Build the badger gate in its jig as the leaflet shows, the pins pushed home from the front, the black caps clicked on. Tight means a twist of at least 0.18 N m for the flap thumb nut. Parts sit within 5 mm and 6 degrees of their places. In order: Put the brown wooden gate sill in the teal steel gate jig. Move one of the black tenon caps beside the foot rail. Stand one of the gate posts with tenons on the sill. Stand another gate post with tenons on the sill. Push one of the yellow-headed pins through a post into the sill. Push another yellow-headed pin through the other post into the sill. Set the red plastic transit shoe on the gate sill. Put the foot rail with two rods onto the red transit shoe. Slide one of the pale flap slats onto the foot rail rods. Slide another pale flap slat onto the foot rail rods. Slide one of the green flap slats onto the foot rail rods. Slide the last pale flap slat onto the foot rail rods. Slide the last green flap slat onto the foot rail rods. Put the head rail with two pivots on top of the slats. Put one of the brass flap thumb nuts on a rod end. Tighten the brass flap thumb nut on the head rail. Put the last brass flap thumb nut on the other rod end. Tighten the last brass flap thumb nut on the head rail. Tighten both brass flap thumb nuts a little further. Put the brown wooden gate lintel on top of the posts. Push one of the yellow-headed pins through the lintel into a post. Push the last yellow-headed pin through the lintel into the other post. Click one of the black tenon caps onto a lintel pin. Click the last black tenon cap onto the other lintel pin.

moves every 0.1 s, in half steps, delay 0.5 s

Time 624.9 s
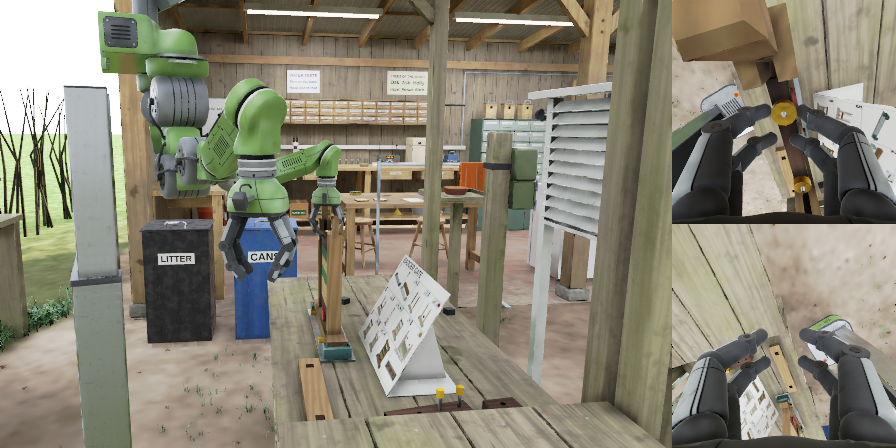C510 R472555462501600501401500515034t519475647i518525647m482524646r482475647e435516525 L494583681500600500600500498026t519520647i518478647m482485645r482515645e419535666

L500498503500480500500
hold
hold
Lt500497500i500503500m500503500r500498500
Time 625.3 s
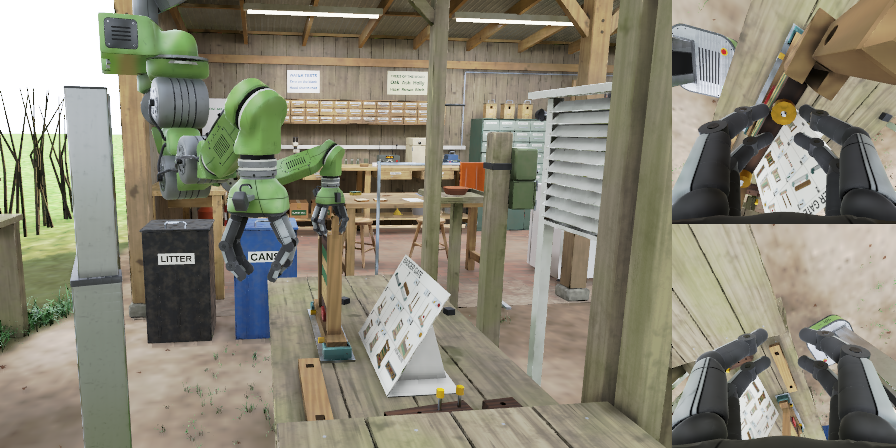C510 R472555462501600501401500515034t519475647i518525647m482524646r482475647e434515525 L497583682500600500576500565032t519524647i518475647m482479646r482521646e422537667

L496498502500504500500t500495500i500505500m500505500r500496500
Li500505500
L496498499500510500500t500496499i500506498m500506498r500495499
L492498497500540500500t500488495i500518493m500517493r500483494
L487498494500574500500t500481492i500527488m500525489r500475489
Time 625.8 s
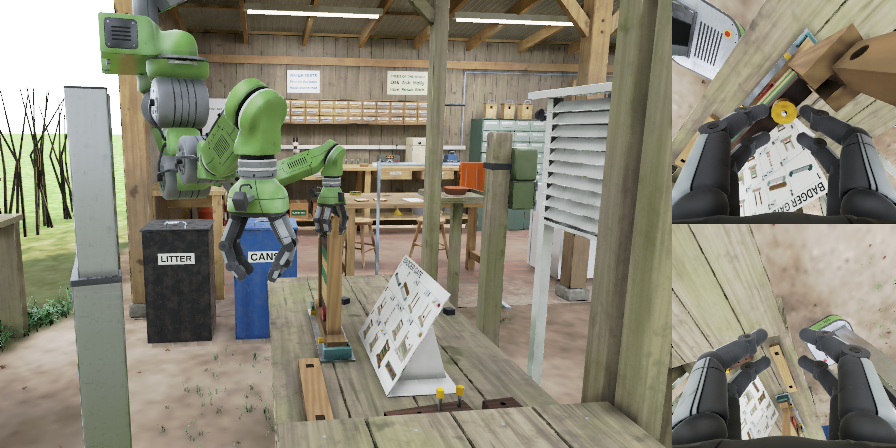C510 R472555462501600501401500515034t519475647i518525647m482524646r482475647e434515525 L497583683500600500564500577033t519524647i518475647m482476647r482524646e424537667

L484498495501590498500t500483493i500524490m500518492r500481492
L484498495501594498500t500486495i500520492m500506498r500494498
L482498496500598500500t500490497i500515495m500501501r500499501
L483498502500598500500t500492498i500511497m500497502r500503502
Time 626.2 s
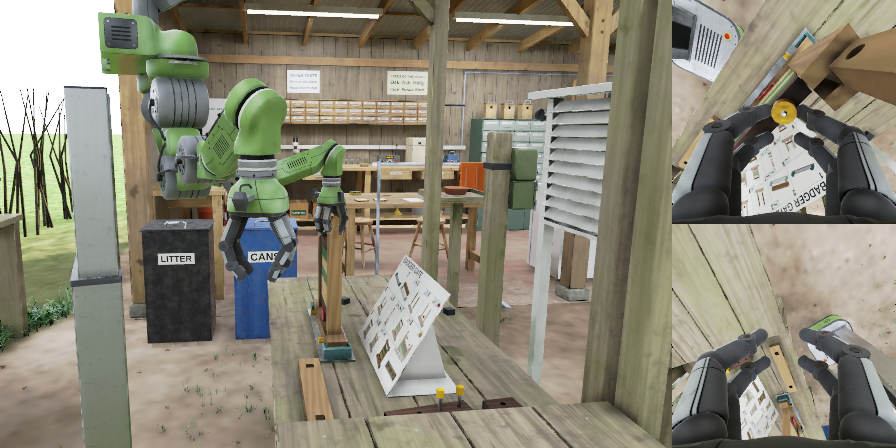C510 R472555462501600501401500515034t519475647i518525647m482524646r482475647e434515525 L497582683500600500567500574024t519520647i518480647m482481646r482520646e423537667

L483498505500596500500t500494498i500508498m500495502r500505502
L485498506499590502500t500495498i500506498m500494502r500506502
L489498504499556502500t500496499i500505499m500494502r500506502
L493498502500520500500t500497499i500504499m500495502r500505502
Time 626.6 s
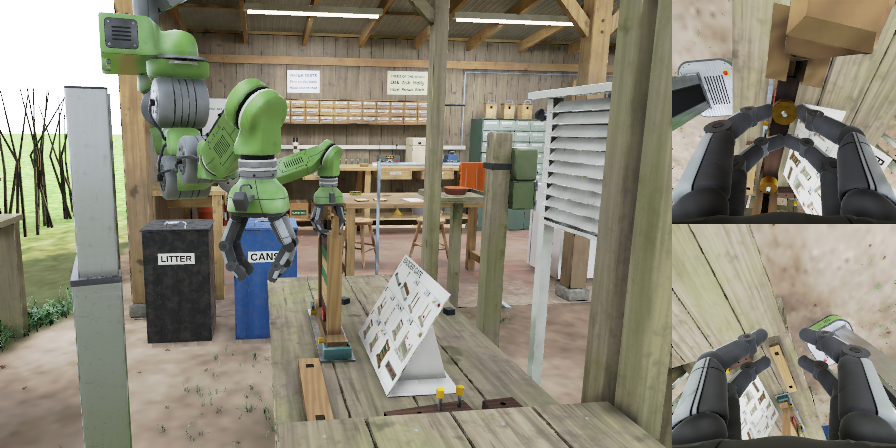C510 R472555462501600501401500515034t519475647i518525647m482524646r482475647e434515525 L495583681501600500598499521021t519518646i518481646m482495641r482506641e420536666

Lr500504501
Lt500497499i500504499m500497501
L499500502500492500500t500498499i500502499
L503500500500460500500t500499500i500501500m500501500r500499500
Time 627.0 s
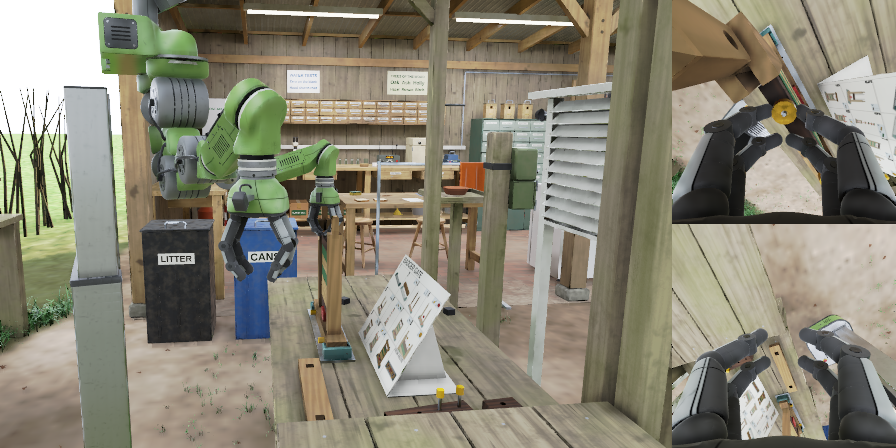C510 R472555462501600501401500515034t519475647i518525647m482524646r482475647e434515525 L492582682500600500587500451022t519519647i518481646m482490643r482511644e417533666

L508498496500424500500t500501500i500499500m500501500r500499500
L511498496500406500500t500501500m500500499r500501500
L513500500501404498500t500502500i500498500m500498500r500502500
L512500504501404498500t500502500i500497500m500497500r500503500
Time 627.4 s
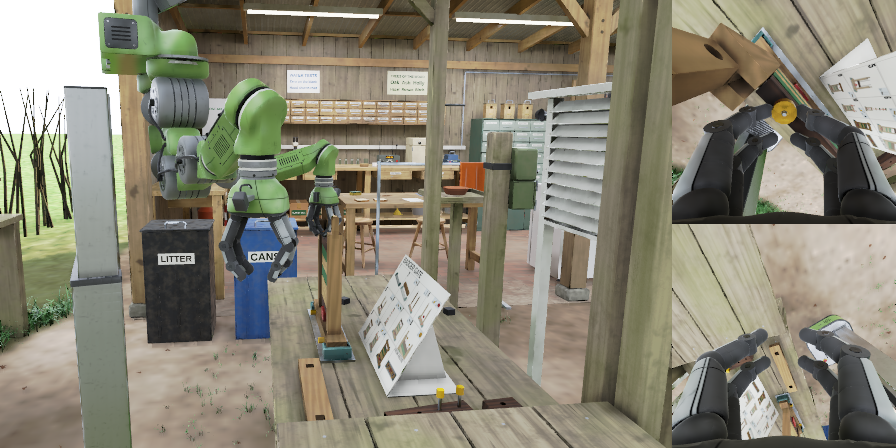C510 R472555462501600501401500515034t519475647i518525647m482524646r482475647e434515525 L491582682500600500583500444023t519519647i518480647m482485645r482516646e417533666

L511498506498402499500t500504500i500496500m500495500r500504500
L509498507498402499500t500503500i500498500m500494501r500505501
L508498509500410500500m500494501r500505501
L503498505500444500500
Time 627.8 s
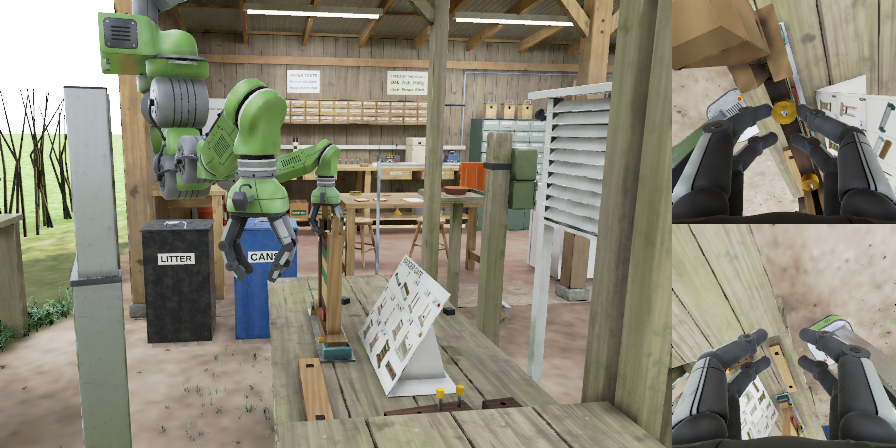C510 R472555462501600501401500515034t519475647i518525647m482524646r482475647e434515525 L493582681500600500599500489026t519521647i518479647m482485645r482516646e419535666

L499498502500480500500m500497501
Lr500502501
Lr500501500
Lr500501500
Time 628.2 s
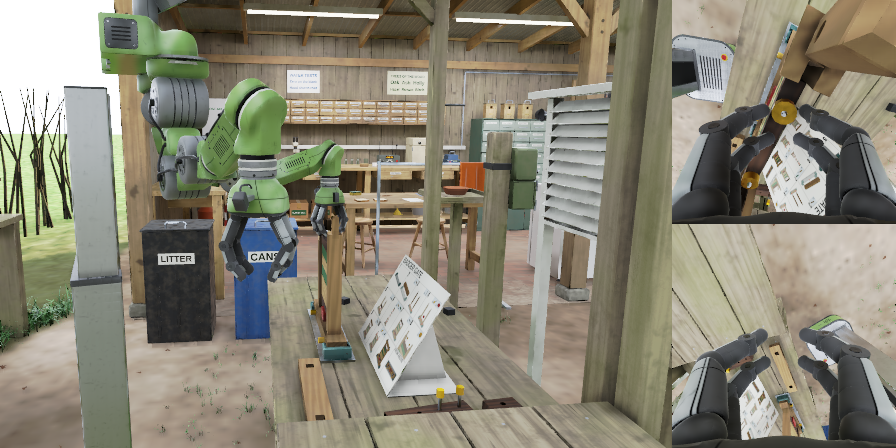C510 R472555462501600501401500515034t519475647i518525647m482524646r482475647e434515525 L496582682500600500581500558033t519524647i518475647m482481645r482520646e422537667

hold
L498500503t500494500i500506500m500505500r500495500
L498502503500502500500t500492498i500511497m500511497r500489497
Lt500498500i500502500m500502500r500498500
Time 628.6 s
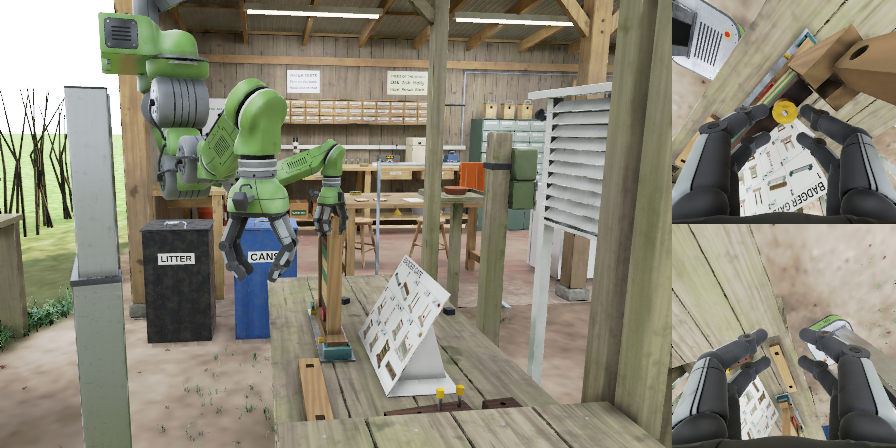C510 R472555462501600501401500515034t519475647i518525647m482524646r482475647e434515525 L497582683500600500564500577033t519525647i518475647m482476647r482524647e423538667

L497500500500502500500t500496499i500505499m500504499r500496499
L496498499500524500500t500487496i500518494m500514495r500486495
L491498495498560499500t500479491i500530486m500527487r500473487
L487498494498584499500m500522489r500478489
L484498495500592500500t499486494i500521491m500506497r500494497
L482498496500596500500t499491496i500515494m500500501r500500501
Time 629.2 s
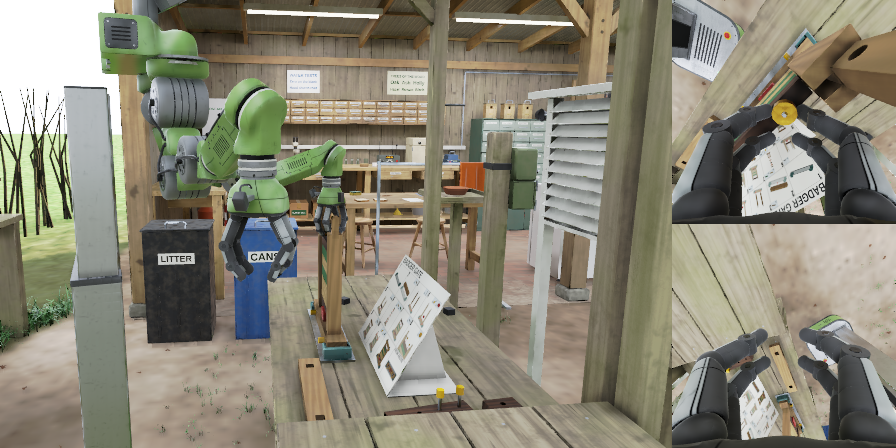C510 R472555462501600501401500515034t519475647i518525647m482524646r482475647e434515525 L497583683500600500565500576025t519520646i518480646m482483645r482517645e424538667

L483498499500598500500t499494498i500511496m500497502r500504502
L483498502500596500500t500495498i500508497m500494502r500506502
L483498505500596500500t500496499i500506498m500493502r500507502
L486498504500574500500t500497499i500505498m500493502r500506502
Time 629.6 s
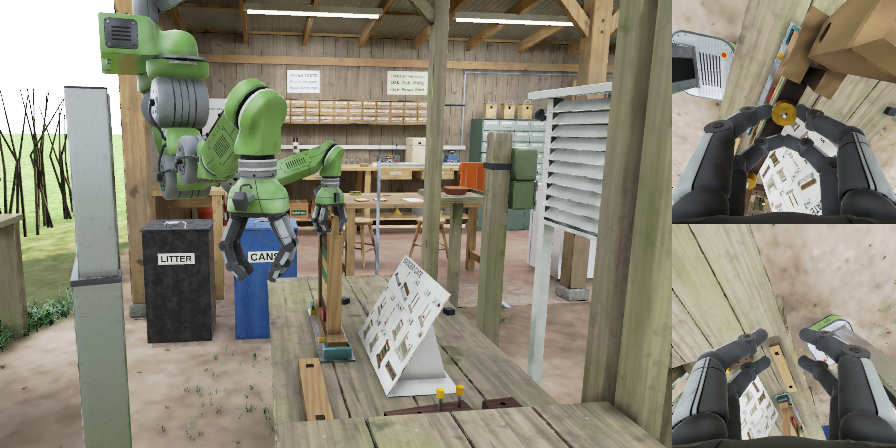C510 R472555462501600501401500515034t519475647i518525647m482524646r482475647e434515525 L496583682500600500589500546021t519518646i518481646m482495641r482506641e422537667

L493498502500536500500t500496499i500507498m500497501r500503501
Lt500493498i500510497m500503500r500497500e496488499
Lt500494498i500509497m500502499r500498499
Lt500495499i500508498m500501500r500499500
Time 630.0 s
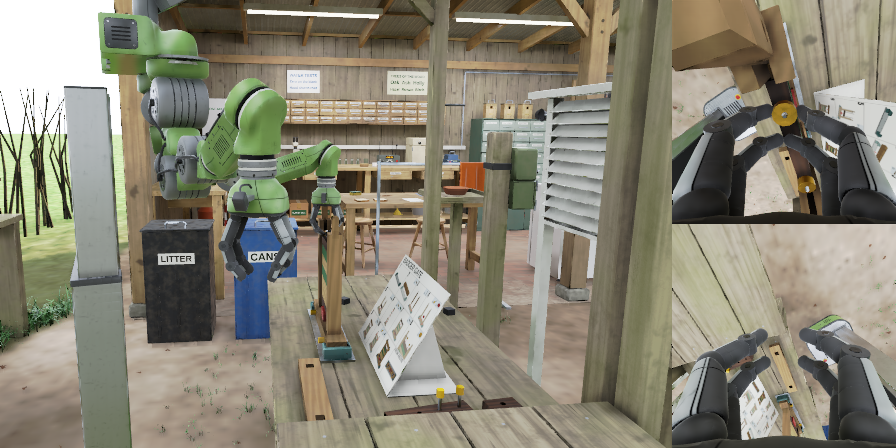C510 R472555462501600501401500515034t519475647i518525647m482524646r482475647e434515525 L493583682500600500597500475023t518519646i518481646m482492643r482509643e419535666

Lt500497499i500506499m500498501r500503501
L500498500498480499500t500498499i500503499m500499500r500501500
L505500497498440499500t500500499i500501500m500501500r500499500
L510500497500412500500t500501500i500499500m500500499r500500499
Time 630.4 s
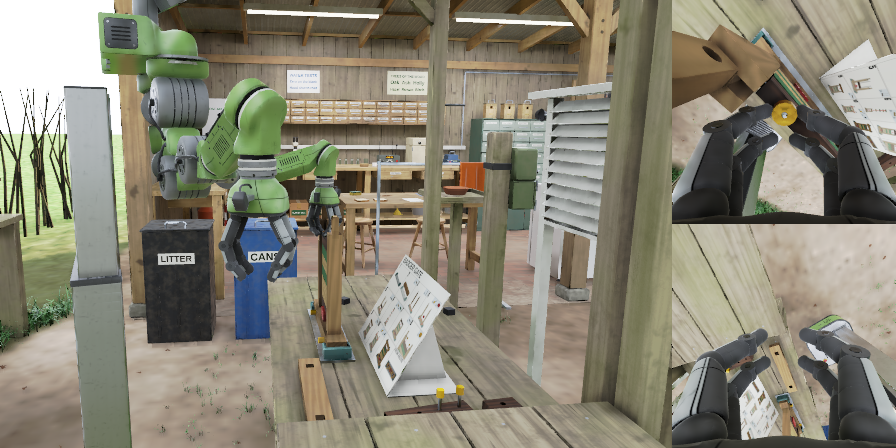C510 R472555462501600501401500515034t519475647i518525647m482524646r482475647e434515525 L492583682500600500583500444023t519519646i518480646m482487644r482514644e417533666

L511500499500404500500t500502500i500498500m500499500r500501500
L512498501501404498500t500502500i500497499m500497500r500503500
L512498504500404500500t500503500i500497499m500496500r500503500
L509498507500402500500i500497500r500503500
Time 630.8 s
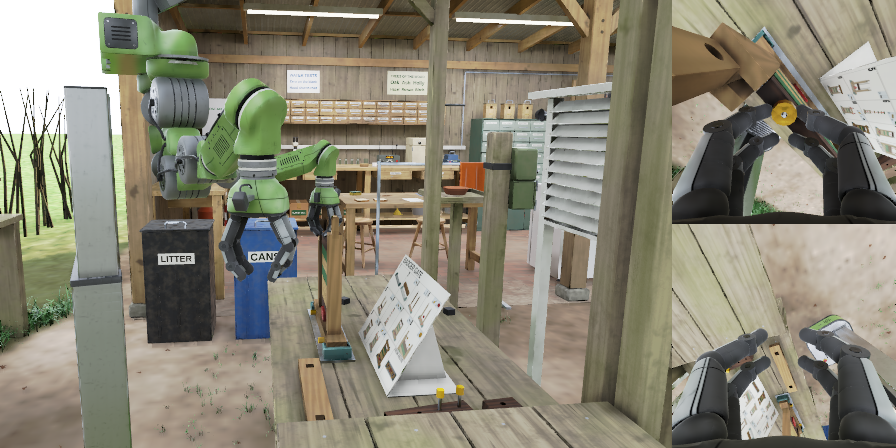C510 R472555462501600501401500515034t519475647i518525647m482524646r482475647e434515525 L492583682500600499586500449024t519520646i518480647m482487645r482514644e417533666

L508498509500404500500i500499500m500493501r500506501
L507500508500426500500t500501500m500493502r500507502
L502498504500464500500m500494502r500506502
Lm500496501r500504501
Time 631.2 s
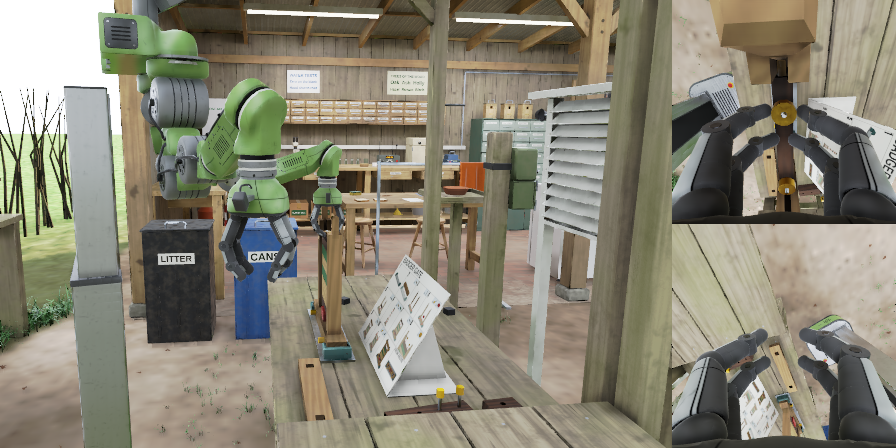C510 R472555462501600501401500515034t519475647i518525647m482524646r482475647e434515525 L495583681501600500599500516028t519522646i518478647m482487644r482514644e420536666

Lm500497501r500503501
Li500500501
hold
Lt500498500i500502500m500502500r500498500
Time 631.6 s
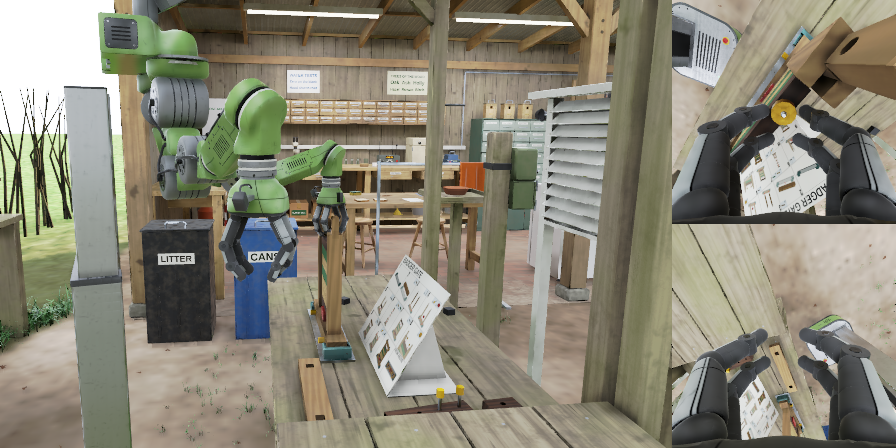C510 R472555462501600501401500515034t519475647i518525647m482524646r482475647e434515525 L497583683500600500567500574032t519524646i518476646m482480645r482520645e424537667

Lt500496500i500505500m500505500r500495500
Lt500496500
L496498502500502500500i500504499m500504499r500496499
L494498501500510500500t500489496i500517493m500516494r500484494
L492498497500540500500t500479491i500531485m500529486r500471486
L489498494500574500500t500474487i500537480m500532482r500468482
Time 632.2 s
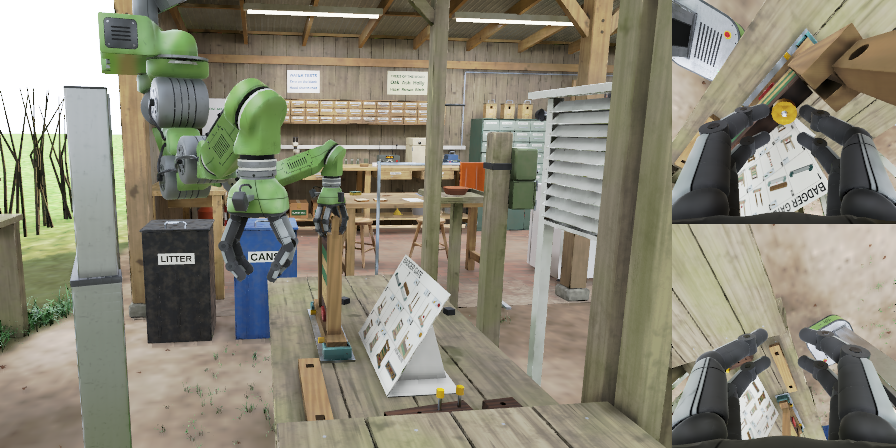C510 R472555462501600501401500515034t519475647i518525647m482524646r482475647e434515525 L497583683500600500564500577032t519524646i518476647m482476646r482524646e424538667

L487498494498590499500t500477489i500533483m500518490r500482490
L482496496498596499500t500480492i500528487m500514494r500487494
L481498498500596500500t499484494i500523491m500509497r500491497
L483498502501596498500t499486496i500520493m500506499r500494499
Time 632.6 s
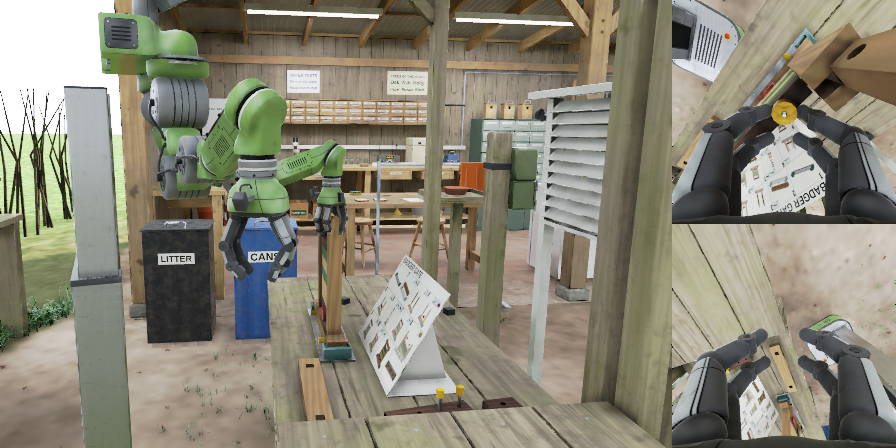C510 R472555462501600501401500515034t519475647i518525647m482524646r482475647e434515525 L497583683500600500567500574024t519520646i518480646m482484645r482516645e423537667

L483498505501596498500t499489497i500516495m500502500r500498500
L483498505500590500500t500492498i500512497m500499501r500501501
L489498504500556500500t500494498i500509497m500496501r500504501
L495498503500520500500t500495498i500507498m500494502r500505502
